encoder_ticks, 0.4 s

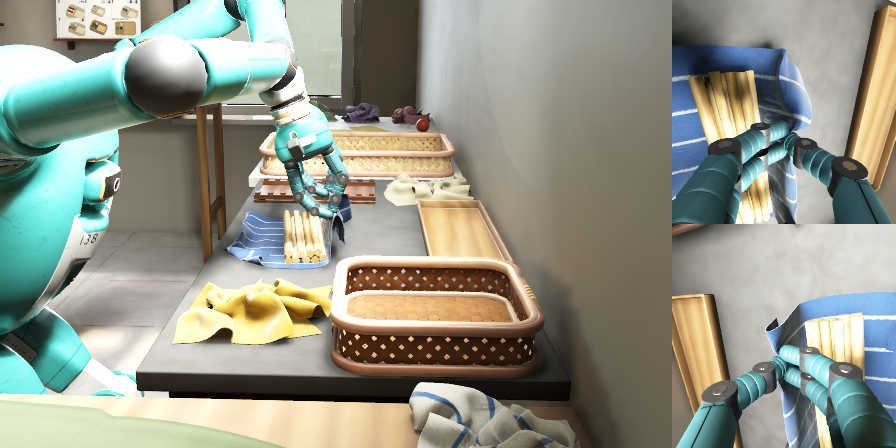R joints 128 61 -81 112 83 -83 -100, 549 -99 83, 36 -1 -93, -93 0 -36, 0, tips 0 -4 145, 12 4 147, -12 6 148. L joints 152 52 -110 110 -85 63 86, 533 49 82, 35 0 -94, 94 -1 35, 0, tips 0 6 145, 12 -3 147, -12 -4 147. Torso joints 327. Base. Camera 609 -1269 391, -4 96 -27, 100 4 0
3504,2748,1126,3322,2991,1100,914,0,0,-4,145,12,4,147,-12,6,148,3781,2642,795,3303,1085,2767,3021,0,0,6,145,12,-3,147,-12,-4,147,327,0,0,2048

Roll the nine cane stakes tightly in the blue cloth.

3486,2735,1116,3285,2928,1131,897,0,0,12,136,12,-8,141,-12,-9,140,3759,2626,780,3262,1022,2740,3024,0,0,-12,136,12,11,140,-12,9,140,328,0,0,2048
